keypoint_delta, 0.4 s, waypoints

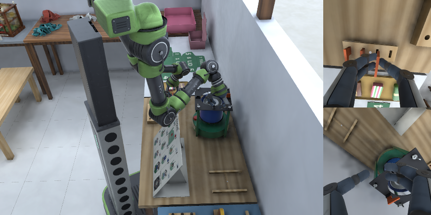R 265 1015 1179, 0 100 0, -73 0 68, 30, tips 0 -24 129, 12 23 131, -12 23 131. L 35 1260 1602, 0 100 0, -100 0 -2, 1, tips 0 10 145, 12 -8 147, -12 -9 146. Base. Camera 1327, -2 65 76, 100 4 0

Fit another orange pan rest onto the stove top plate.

R500500500504500497497500503t500500500i500501500m500500500 L515470512539499509526494523t500490496i500509496m500507497 B500500500
